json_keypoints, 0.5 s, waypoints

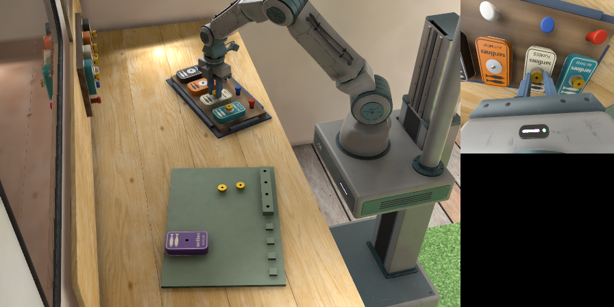R 452 -357 67, 1 0 -100, -54 84 0, 24. Base. Camera 767 1180 1174, -17 -73 -66, -97 24 -1
{"arm": {"points": [450.7, -357.5, 187.4, 464.0, -375.7, 67.5, 440.3, -338.6, 67.4]}, "base": [0.0, 0.0, 0.000]}

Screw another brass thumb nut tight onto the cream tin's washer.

{"arm": {"points": [449.7, -356.1, 185.9, 439.6, -372.4, 65.7, 461.2, -338.2, 66.1]}, "base": [0.0, 0.0, -0.001]}
